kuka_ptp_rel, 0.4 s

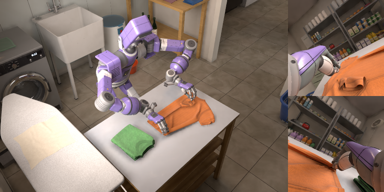R joints -59 136 54 119 -15 -82 126, 597 -157 855, 69 0 -72, 71 -14 69, 0, tips 14 41 125, 22 52 126, 2 51 125, -12 47 122. L joints 114 54 -110 133 -8 -84 108, 544 152 887, 61 0 -79, -79 -10 -61, 0, tips 13 -42 123, 23 -49 125, 4 -51 125, -13 -50 122. Torso joints 339. Base. Camera 1299 -953 2102, -56 49 -67, 69 73 -3

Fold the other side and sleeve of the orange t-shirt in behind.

R: PTP_REL {A1 0.05, A2 -0.04, A3 0.02, A4 0.08, A5 0.02, A6 -0.03, A7 -0.05}
L: PTP_REL {A1 5.55, A2 -0.39, A3 0.68, A4 -5.01, A5 11.11, A6 8.86, A7 -4.96}
L: GRIP(21.5)
L: SET_thumb({thumb_x 0.1, thumb_y 20.0, thumb_z 1.7})
L: SET_index({index_x 1.8, index_y -17.6, index_z 2.3})
L: SET_middle({middle_x -0.1, middle_y -18.5, middle_z 2.7})
L: SET_ring({ring_x 0.0, ring_y -13.7, ring_z 0.5})
